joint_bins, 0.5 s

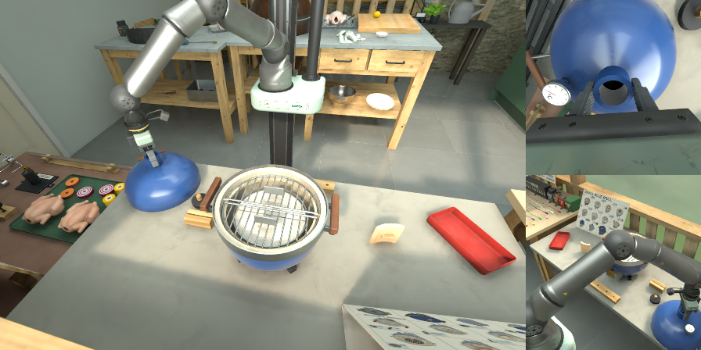R joints 21 54 -19 78 19 51 1, 569 -330 127, 0 0 -100, 71 70 0, 54. Torso joints 583. Base. Camera 1109 231 644, -70 -21 -68, -25 97 -4

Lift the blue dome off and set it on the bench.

129 131 129 128 129 126 128 171 128 128 128 128
